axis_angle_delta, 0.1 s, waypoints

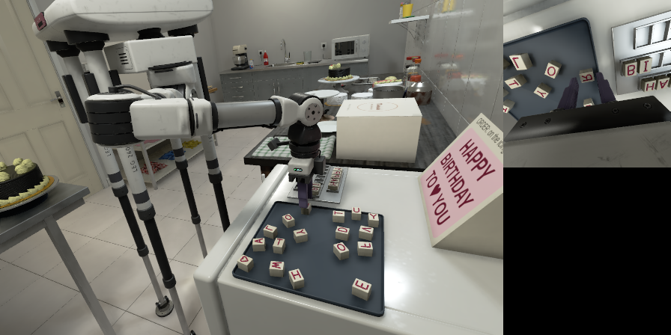R 653 59 45, -1 -1 -100, -34 94 0, 34. Base. Camera 989 -406 409, -68 60 -42, 70 70 -12

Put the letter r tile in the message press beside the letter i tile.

position: 0.3 0.0 -1.1
base: 0.0 0.0 0.0
